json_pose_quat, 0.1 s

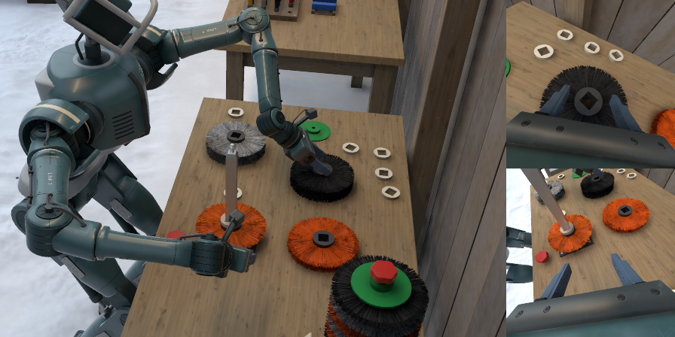R 501 -274 895, -1 75 -67, 100 1 -1, 74. L 582 210 824, 65 33 -68, 46 -89 1, 74. Base. Camera 849 -1239 1932, -24 75 -62, 94 33 3
{"right": {"position": [0.501, -0.274, 0.895], "rotation": [0.292, -0.642, -0.649, -0.285], "gripper": 0.074}, "left": {"position": [0.582, 0.210, 0.824], "rotation": [0.090, -0.890, -0.222, -0.389], "gripper": 0.074}, "base": [0.000, 0.000, 0.000]}

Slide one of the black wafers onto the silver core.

{"left": {"position": [0.582, 0.210, 0.814], "rotation": [0.091, -0.889, -0.226, -0.389], "gripper": 0.034}}
